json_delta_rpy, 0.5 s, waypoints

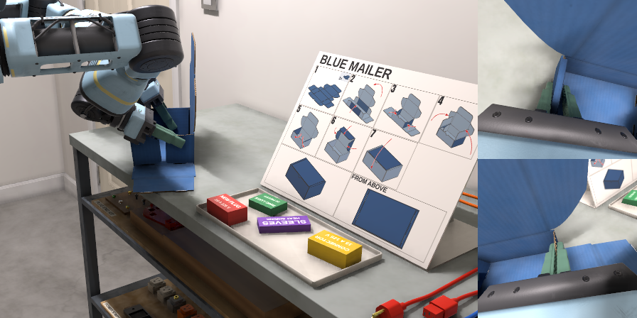R 508 -100 57, 80 -35 -49, -40 -92 0, 2. L 579 94 36, 44 -22 -87, -41 -91 2, 19. Base. Camera -30 -1264 486, 48 81 -35, 86 -51 0

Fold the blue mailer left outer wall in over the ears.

{"right": {"position": {"x": 1.3, "y": -0.1, "z": -4.8}, "rotation": {"roll": -0.3, "pitch": 0.3, "yaw": 0.2}, "grip": 0.00}, "left": {"position": {"x": 2.6, "y": 2.9, "z": 0.1}, "rotation": {"roll": 0.9, "pitch": -0.4, "yaw": 0.2}, "grip": 0.05}, "base": {"forward": 0.0, "left": 0.1, "turn_left": 0.0}}
